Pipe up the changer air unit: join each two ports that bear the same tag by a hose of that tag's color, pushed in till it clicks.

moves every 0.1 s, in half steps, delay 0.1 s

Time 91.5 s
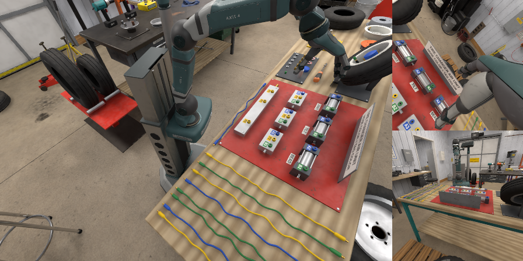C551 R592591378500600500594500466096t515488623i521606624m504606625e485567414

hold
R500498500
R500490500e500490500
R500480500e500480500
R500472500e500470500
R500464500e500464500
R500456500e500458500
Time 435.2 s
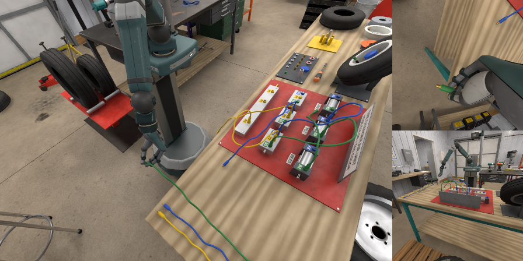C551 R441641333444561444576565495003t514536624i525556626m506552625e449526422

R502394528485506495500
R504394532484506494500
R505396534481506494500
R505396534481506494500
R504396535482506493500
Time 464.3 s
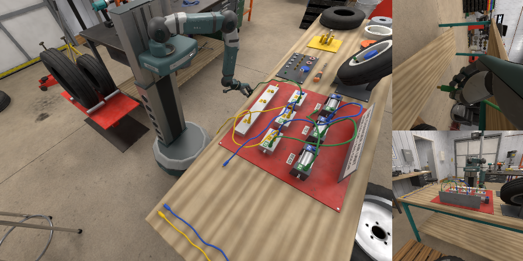C551 R581717498555572459564495577000t513540624i524559626m506550624e533590495

R499420502t505520492
R497404500
R498394499500500497500i497487495m499493496
R498394499
R498394499
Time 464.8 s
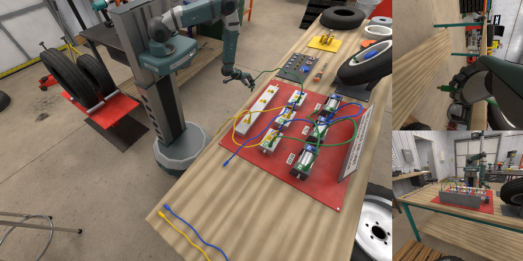C551 R580694499556572459563494577000t513541624i524559626m506549623e531569495

R498394499
R500394500
R501394498
R504394495
R509396489
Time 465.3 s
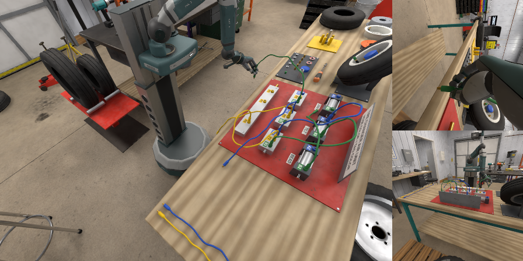C551 R580666499556572459563494577000t512541624i524559626m505548623e520542494

R517398483499504502500
R524398478499504502500
R531400474499506502500
R536404467497506503500
R540408463497506503500
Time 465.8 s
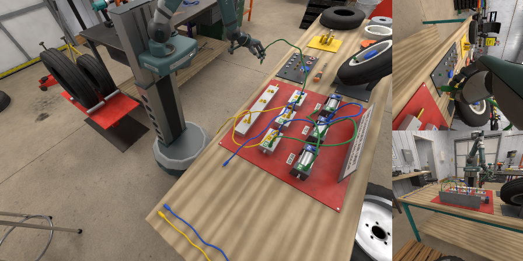C551 R586639494554572456566496575000t512541624i524559626m505548623e503522489

R543410463497506503500
R544410461497506503500
R544410461497506503500
R540416463497506503500
R534428466497504503500
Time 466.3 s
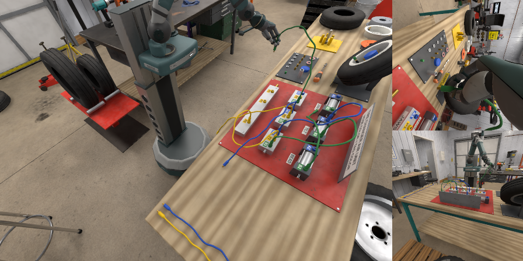C551 R597615484549572452570500571000t512541624i524559626m505548623e491513484

R528444474497504500500
R518462482497502500500
R508480491
hold
hold
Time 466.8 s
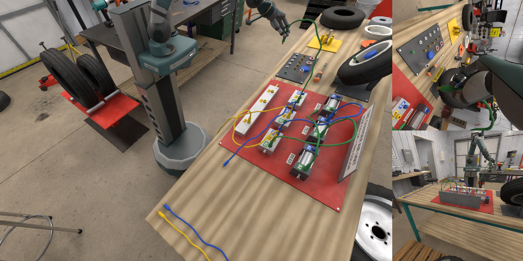C551 R602604480547572449571502570000t512541624i524559626m505548623e487511482

hold
hold
hold
R501502498
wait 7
B505500500
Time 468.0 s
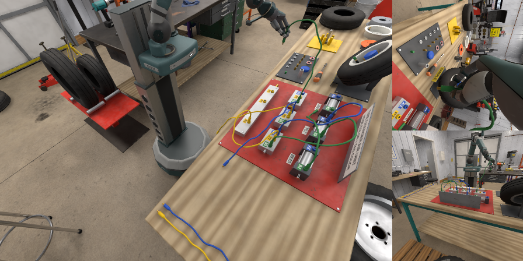C551 R602605479547572449571502570000t512541624i524559626m505548623e487511482

B517500500
B530500500
R505504494502500501500 B537500499
R503502497t504513495i498490497m501497499 B532500499
Rt504508498i499493498m501499500 B518500499
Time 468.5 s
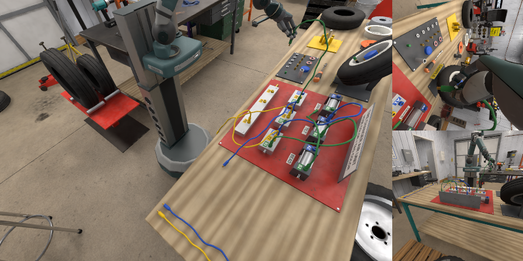C551 R610605473547572449572502570000t512541624i524559626m505548623e496511476

hold
hold
Ri498492498
hold
hold
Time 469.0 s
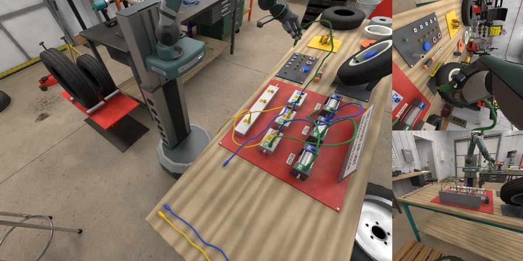C551 R613604470547572449572502570000t514540624i525560626m506549624e499511473

hold
hold
hold
R517490486500502497500
R535478472500506494500
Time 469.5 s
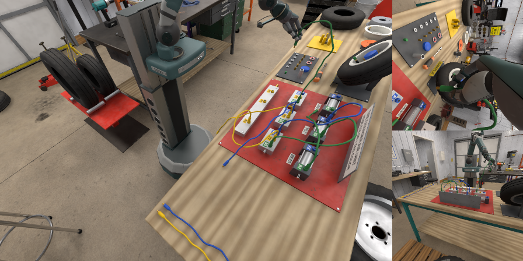C551 R613605470547572449572502570000t514540624i525560627m506549624e499511473

R553468456501508493500
R567462444501510490500
R572460438499510489500t502511496i498491497m500496498
R571464435499510489500t503513496i497490497m500495498
R570478428498512490500t503515494i497489496m499494497
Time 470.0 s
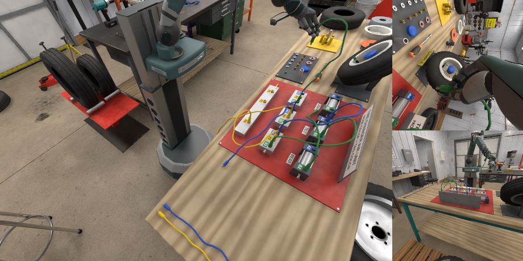C551 R628596458548569446577497564000t514540624i525560627m506549624e505515470

R565496421499512492500t503517494i497488496m499494497
R557518417498512493500t504519492i497486495m499493496
R550536417500512494500t504521491i497485495m499492496
R540554419500512497500
R532564422498510499500
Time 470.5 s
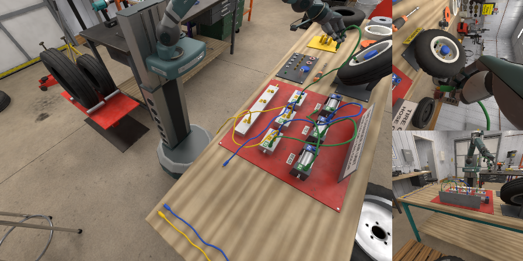C551 R644597438546566441583492556000t513541624i525559627m506548624e518525463

R527570426498510499500
R524572429500510500500
R520576430500508500500
R516580438500508500500
R512574452500506500500
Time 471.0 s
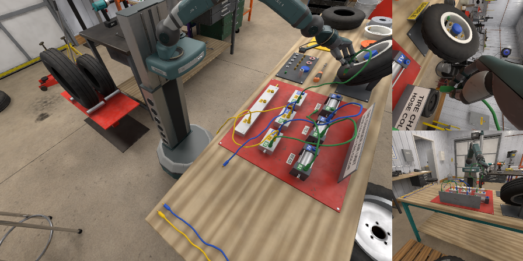C551 R651615418540566437587493548000t513541624i525559627m505547624e529541454

R507564467500504500500
R502558476t504518493i497487495m500495497
R500560479498502499500t503511496i497490496m500498498
R499562483500502500500t503509497i498491497m501499499
R499562486500502500500
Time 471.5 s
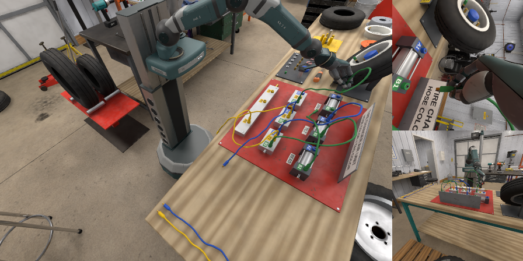C551 R653633409538566435589493544000t513541624i525559627m506548624e535554450

R499558489i498491497
R499550489
R498538493
R498524496500500500500
R498512499
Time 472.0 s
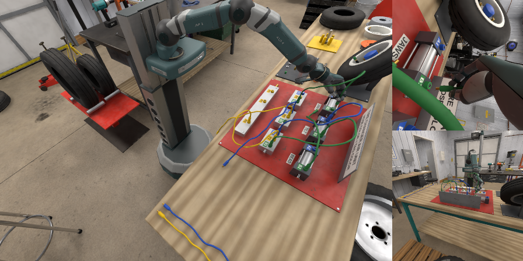C551 R653647406537566435590493543000t514541624i526560627m507549624e538563447

R498504499
hold
hold
hold
hold
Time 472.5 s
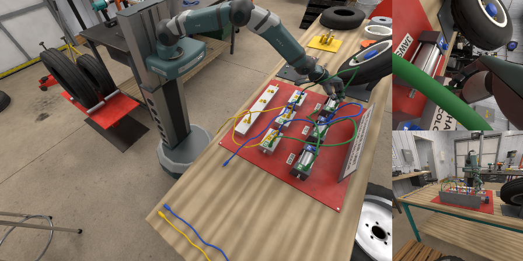C551 R653649405536566434590493543000t514541624i526560627m507549624e538564447

hold
R500498500
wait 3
R500492500
R498484499
R491480489501502498500
R483482480500504500500
R480486475500504500500
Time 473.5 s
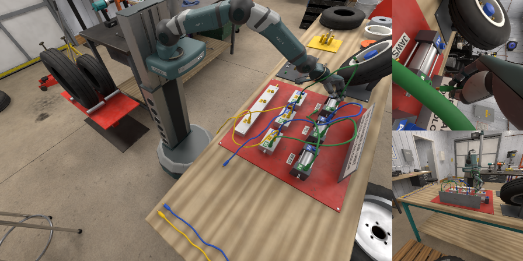C551 R652646405536566434590493543000t514541624i526560627m507549624e538562447

R480490475500504500500
R484494479500504500500
R490496484
R494498492
hold
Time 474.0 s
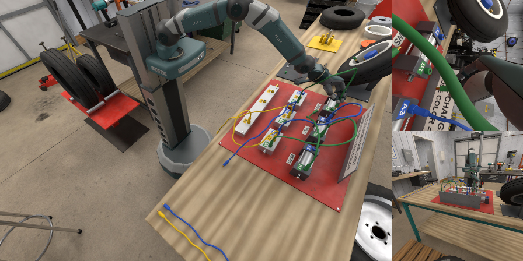C551 R648644399534566433592493540000t514541624i526560627m507549624e536558445

hold
hold
hold
hold
hold
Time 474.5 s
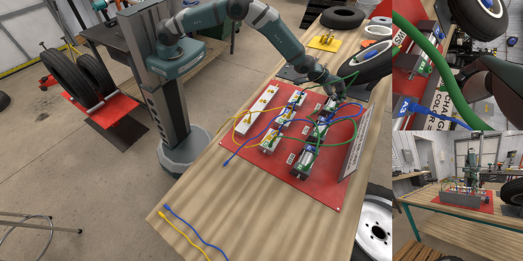C551 R647644399534566433592493539000t514541624i526560627m507549624e535558445

hold
hold
hold
hold
hold
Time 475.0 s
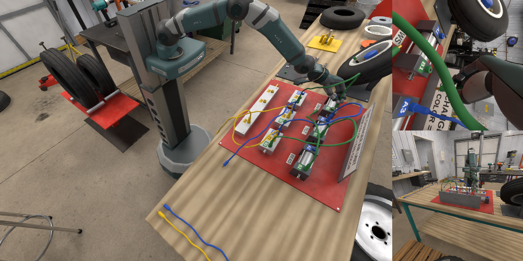C551 R647644399534566433592493539000t514541624i526560627m507549624e535558445

hold
R506504505507502498500
R511506512513506498500
R517510520517508496500
R519512524521508494500
R517514523520508496500
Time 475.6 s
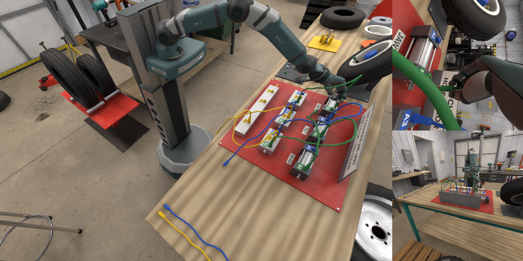C551 R650646402533571438593487535000t514541624i526560627m507549624e536560445

R513514516515506497500
R508512509
R502510504
R500506503
R500504500
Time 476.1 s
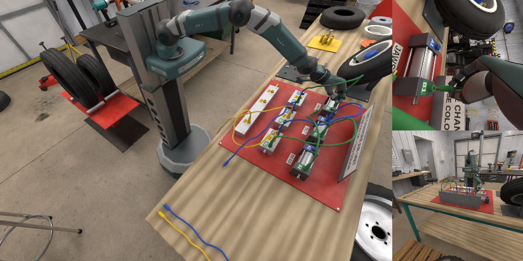C551 R652649405532576444594483530000t514541624i526560627m507549624e538564446

R500504500
R500506500
R500508500
R500510500
R500508500
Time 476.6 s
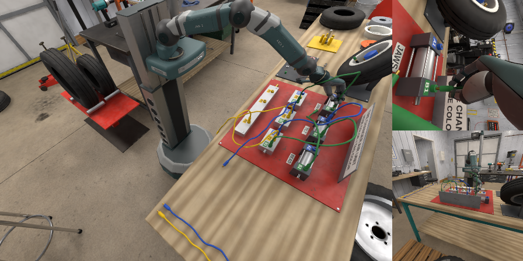C551 R652651405532576443594483530000t514541624i526560627m507549624e538565446

hold
hold
hold
R500504500t502512496i497490497m499496498
R500510500t502513496
R499518502i497489497
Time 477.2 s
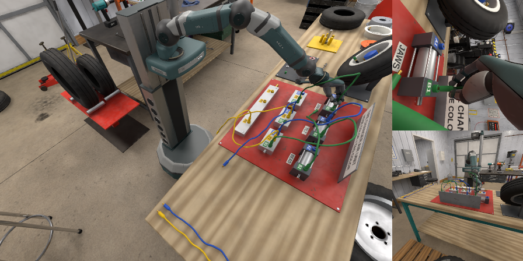C551 R652652405532576444594483530000t514541624i525560627m506549624e539566446

R500520500i497489496
R499526502t503514495i497488496m499495498
R500532500t503517493i497487495m499494497
R498532499502500501500t504520492i497486495m499492496
R500526500t505522490i497484494m500491495
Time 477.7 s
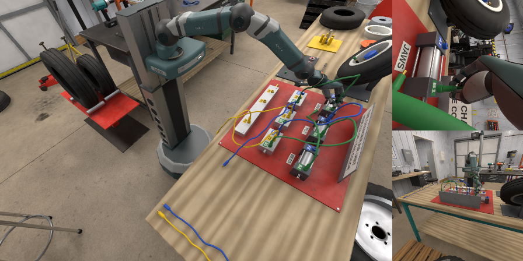C551 R652655405533576443594482530000t512541624i524560627m505549624e539569446

Rt506525489i497483494m500490494
Rt506527487i496482493m500489493
hold
Rm499489494
R496516502
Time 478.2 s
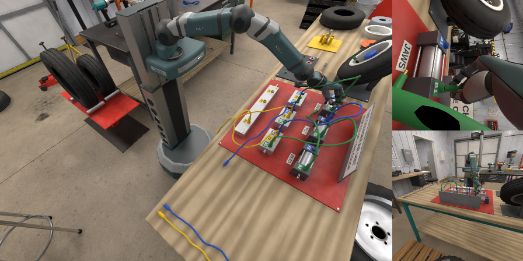C551 R653656405533576443594481530000t512542624i524559626m504548624e539570446

hold
hold
hold
hold
hold
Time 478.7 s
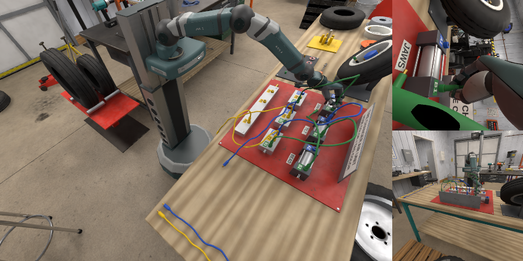C551 R653656404533575443594481530000t514542624i524559626m507548624e539570446

hold
R496510505t503525489i497483494m497490494
R496504505t504524489i498484494
R496504505t504523490m497491495
Ri497485494
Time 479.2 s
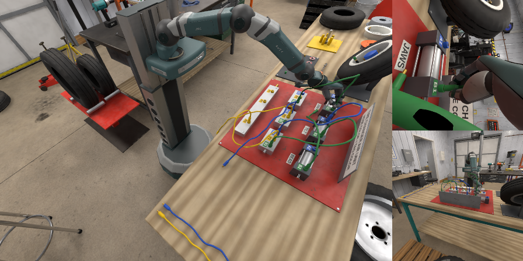C551 R653656404533576443594481529000t514541624i525559627m508548624e539570446

Rt503522490
Rt504522491
Rt504521491
hold
Rt503516494i497488496m501494497
Rt501506498i499496499m500498499
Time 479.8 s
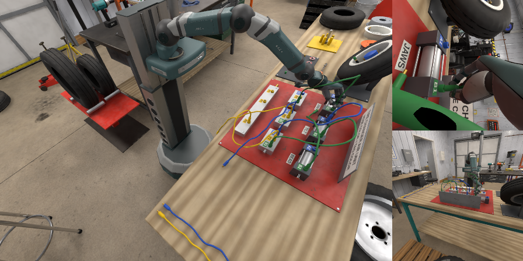C551 R653656404533576443594482530000t513542624i525559626m505547624e539570446

Rt500499500i500501500m500501500
Rt500497500i500503500m499503500
Rt500496500i500505500m499505500
Rt501493500i499504499m500511501
Ri499502499m501512501
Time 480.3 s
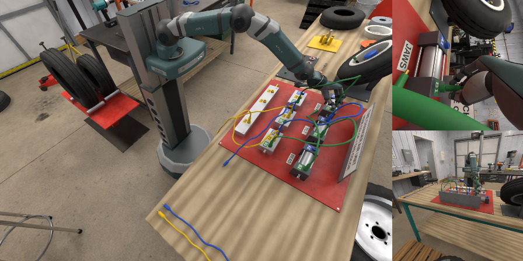C551 R652656405532576444594482530005t513538624i525564627m504552625e539570446

Rt502496500i499497499m502511500
R500498500499498502500t501499500m502507500
R500496503490494502500i500496500m501500500
R502494504480488504500
R502492507472482508500m500497500
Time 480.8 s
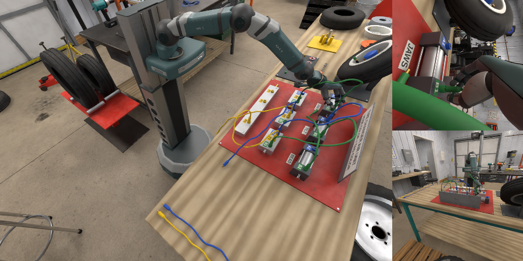C551 R652656405533574441593485533014t515533624i524562626m506563625e539569446

R502490507468480510500m500498500
R500492506472482508500
R500496503482488506500t500505500i500493500m500495500
R499500502492494503500m500495500
R500500500497498500500t500505500i500493499m500495500
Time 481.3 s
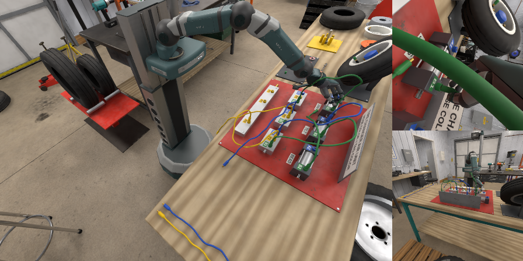C551 R653654406538562431588500548009t515534625i524558626m506559625e539568447

Rt500499500i499498499m500495500
Rm500495500
Rm500494500
Rt501507498i499496499m500499499
Rt501514496i499493498m500497497
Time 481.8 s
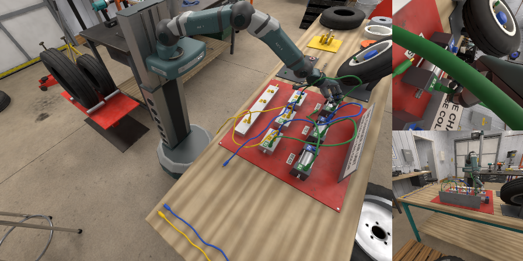C551 R653653406539561431587500549007t515532625i524556626m507553626e539568448

Rt501516496i499492498m499496497
R498500499m499495497
Ri498492497
Rt502514496m500493497
Ri498491497
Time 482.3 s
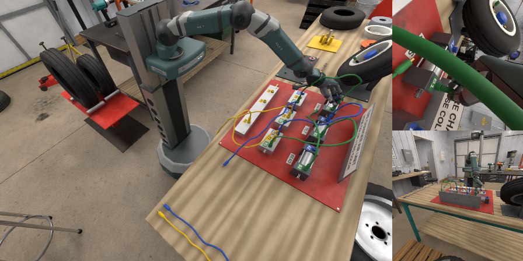C551 R653654406538562431587500549004t514536625i525556626m506554626e539568448

Rt502515495i498491497
hold
Rt502516495
Rm499492496
Rt502519493i497489496m499491495
R501502498t503526489i496486494m498487493
R501506498t503527489i496485494
R498514499t504528488i496484494m498486493
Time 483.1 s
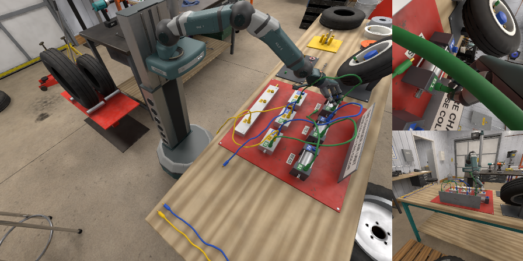C551 R653653406538561431587500549004t514536625i525556626m507554626e539568448

R498522499t505529487i496484493
R500530497
R501534496i495486494
R501536496t506524491i496490496m504490495
R501538496t506519493i496492497m505492496
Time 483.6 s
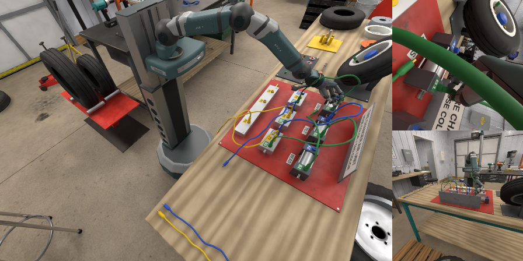C551 R653655407539561431587499549001t511537624i525552625m501553625e540569448

hold
Rt507521493m502490495
Rt507523492i498490496m499488494
hold
Rt508525491
R502530494
R502518494t509526490i496490496m501487493
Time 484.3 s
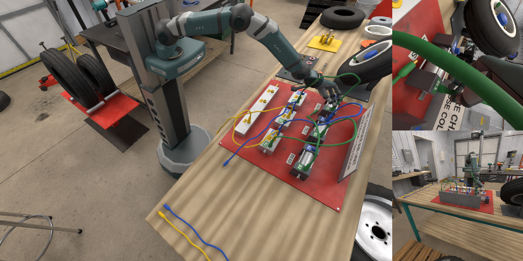C551 R652655407540560431587498549003t508536624i524552625m505555626e540570448

R502506494
R502500494
R502496494t507525491
hold
hold
